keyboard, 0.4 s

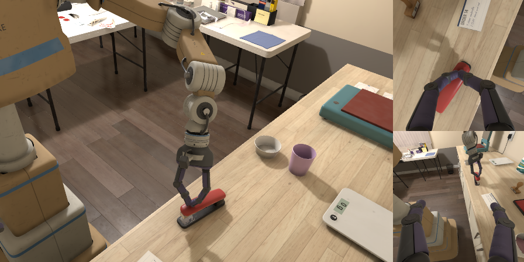R -344 450 358, 63 46 63, 66 12 -75, 126, tips 0 -74 146, 0 74 147. L 29 627 515, -3 90 -43, -95 11 30, 0, tips 0 6 145, 0 -5 146. Camera 701, 4 62 79, 100 -7 0

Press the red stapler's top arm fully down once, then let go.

R> a1 L> a1 f15 s1 thumb 0 17 9 index 0 -22 15
